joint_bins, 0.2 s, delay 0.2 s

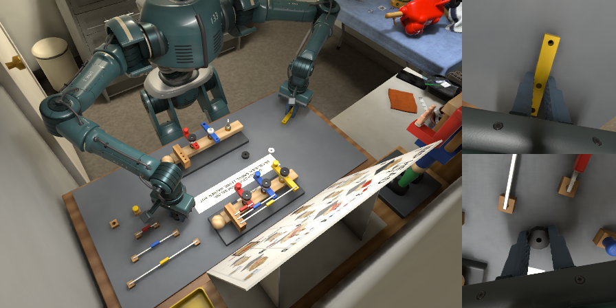R joints 97 53 -109 86 95 -77 -89, 508 -331 884, 0 0 -100, -86 -50 0, 25. L joints 86 59 -95 121 -96 84 -6, 383 229 884, 0 0 -100, -93 -36 0, 15. Torso joints 366. Base. Camera 895 -431 1699, -48 36 -80, 58 82 2

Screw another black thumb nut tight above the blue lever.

141 130 128 143 132 118 109 3 128 128 128 128 128 128 128 0 128 128 128 128
